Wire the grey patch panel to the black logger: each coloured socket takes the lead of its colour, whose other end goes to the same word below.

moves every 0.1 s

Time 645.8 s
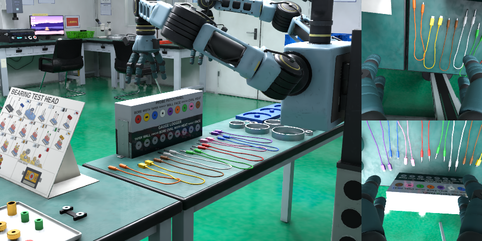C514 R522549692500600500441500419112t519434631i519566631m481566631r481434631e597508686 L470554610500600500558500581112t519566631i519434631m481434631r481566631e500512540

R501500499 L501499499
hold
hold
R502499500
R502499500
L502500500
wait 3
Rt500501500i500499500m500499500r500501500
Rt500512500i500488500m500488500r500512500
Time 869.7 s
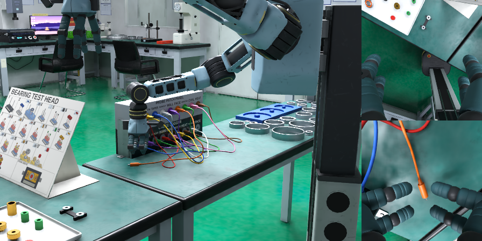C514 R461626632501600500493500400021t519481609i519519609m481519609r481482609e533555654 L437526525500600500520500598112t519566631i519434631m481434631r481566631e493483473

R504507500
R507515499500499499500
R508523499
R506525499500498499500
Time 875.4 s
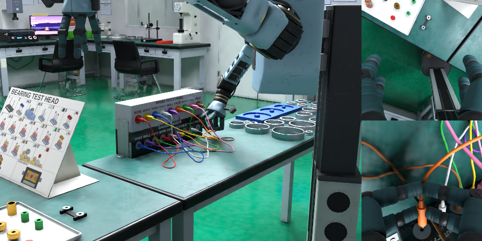C514 R527628713465586463441449438000t519495608i519507609m481511607r481489607e572529682 L438526525500600500520500598112t519566631i519434631m481434631r481566631e492483473

hold
hold
hold
hold
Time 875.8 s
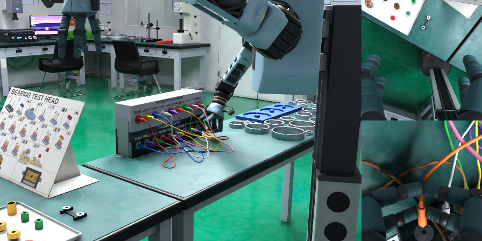C514 R526629713465586463440449438000t519495608i519507609m481511607r481489607e571531682 L438526525500600500520500598112t519566631i519434631m481434631r481566631e492483473

hold
hold
R500500498
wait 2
R501499498
hold
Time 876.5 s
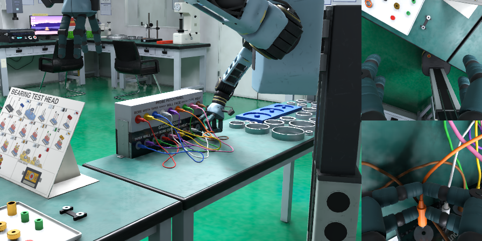C514 R526629713466586463440449438000t519495608i519507609m481511607r481489607e571531682 L438526525500600500520500598112t519566631i519434631m481434631r481566631e492483473

hold
hold
R500499500
R498498501500499499500
R497497503499498498500
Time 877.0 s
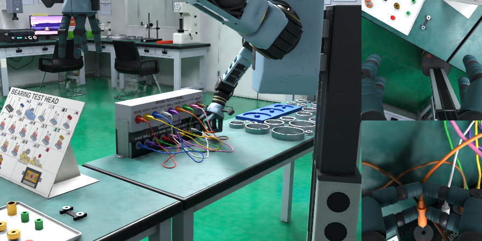C514 R526629713466586463440450438000t519495608i519507609m481511607r481489607e571531682 L438526525500600500520500598112t519566631i519434631m481434631r481566631e492483473

R496497504e493510496
R495498504
R495499504
R495499504
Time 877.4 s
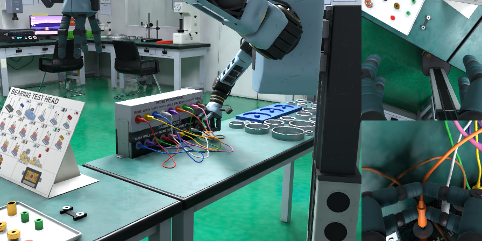C514 R524629715468586462440450437000t519495608i519507609m481511607r481489607e568534681 L438526525500600500520500598112t519566631i519434631m481434631r481566631e492483473

R495498504
R495498504
R494498504
R493498505
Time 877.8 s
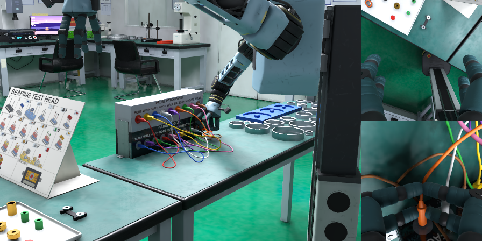C514 R523628716468586462440450437000t519495608i519507609m481511607r481489608e566536680 L438525525500600500520500598112t519566631i519434631m481434631r481566631e492483473

R492499506
R491499507
R491499507500499500500
R492499506e473523482
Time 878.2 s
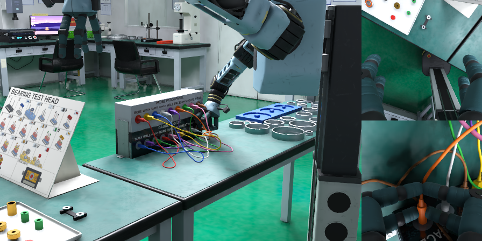C514 R522628717468587462441450437000t519495608i519507609m481511607r481490607e561541677 L438525524500600500521500598112t519566631i519434631m481434631r481566631e492483473

R500500499e506493504
Re516482511
R500500499499501499500
hold
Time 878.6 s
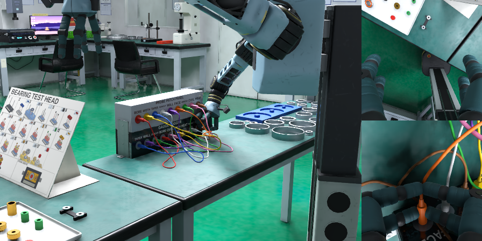C514 R522628717468587462441450437000t519495608i519507609m481511607r481490607e563539679 L438526525500600500520500598112t519566631i519434631m481434631r481566631e492483473

hold
hold
R499499499t500510491i500483485m500485488r500514488
Rt500504495i500491491m500491493r500508493
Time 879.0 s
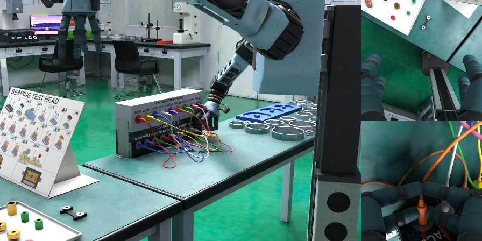C514 R522628717468587462440450437000t519495608i519507609m481511607r481490607e563538679 L438526525500600500520500598112t519566631i519434631m481434631r481566631e492483473

Rt500494499i500503498m500501499r500499499
R500499499t500489501i500509501m500505502r500494502
R500499498t500488502i500511501m500506502r500494502
R503499496t500493501i500511502m500505502r500494502e507499501
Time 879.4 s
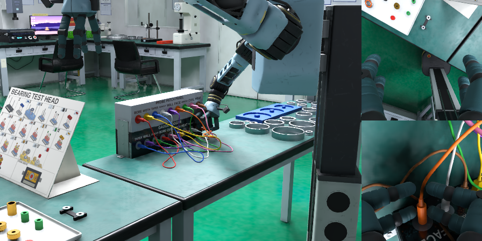C514 R522628717468587462440450437014t519484609i519515609m481515609r481484609e564538679 L437526526500600500520500598112t519566631i519434631m481434631r481566631e492483473

R513497490i500505501m500504501r500497501e523486506
R524492483502500499500t500495500i500506500m500509500r500494500e539470512
R529478479504499497500t500494500i500505500m500510500r500494500
R528462478507499495500m500509500
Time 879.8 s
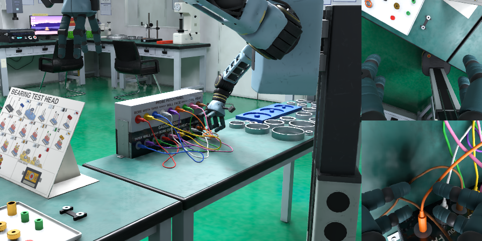C514 R529625713470588464439453436027t519478609i519521609m481524609r481478609e575529682 L438526526500600500520500598112t519566631i519434631m481434631r481566631e492483473

R520448477509499493500m500506500
R512441475510499491500
R506437471511498491500m500503500
R503439468512498490500m500501500
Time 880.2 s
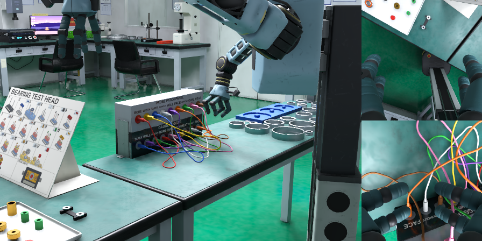C514 R533607705479595475436468430030t519477609i519523609m481525609r481477609e588508682 L438526525500600500520500598112t519566631i519434631m481434631r481566631e492483473

R502441466513498490500m500499500
R502442465512499489500m500498500
R502443464512499489500e510452480
R503443464511499490500e507454478
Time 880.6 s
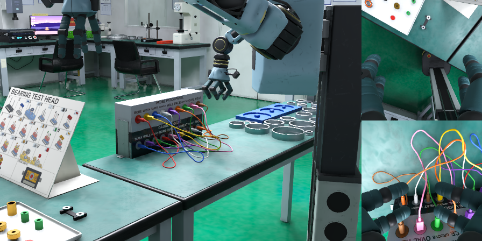C514 R533588694491599489434486426030t519477609i519523609m481524609r481477609e595490676 L438526526500600500520500598112t519566631i519434631m481434631r481566631e492483473

R503446465510499491500
R503449468508499493500
R503457473506499495500
R503466479503500496500
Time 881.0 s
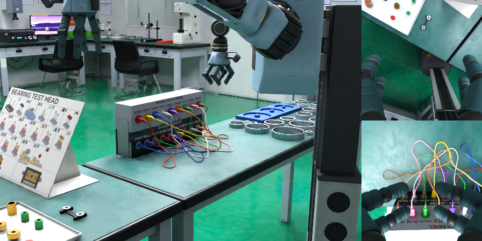C514 R534572684499600499435499424030t519477609i519523609m481523609r481477609e597478668 L438526525500600500520500598112t519566631i519434631m481434631r481566631e492483473

R502478486
R501489493500500499500
hold
hold
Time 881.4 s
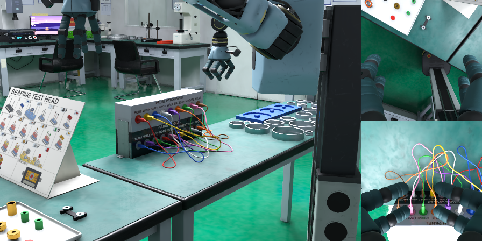C514 R534568682500600500435500424030t519477609i519523609m481523609r481477609e599475665 L438526525500600500520500598112t519566631i519434631m481434631r481566631e492483473

hold
hold
hold
hold
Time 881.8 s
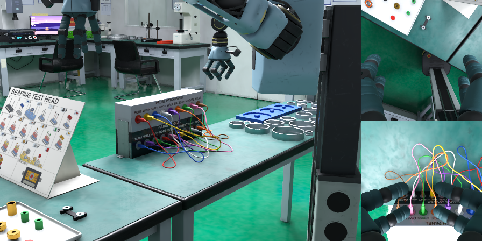C514 R534568682500600500435500424030t519477609i519523609m481523609r481477609e599475666 L438526525500600500520500598112t519566631i519434631m481434631r481566631e492483473

hold
hold
hold
hold
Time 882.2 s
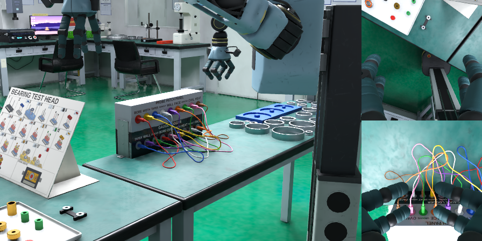C514 R534568682500600500435500424030t519477609i519523609m481523609r481477609e599475666 L438526525500600500520500598112t519566631i519434631m481434631r481566631e492483473

done
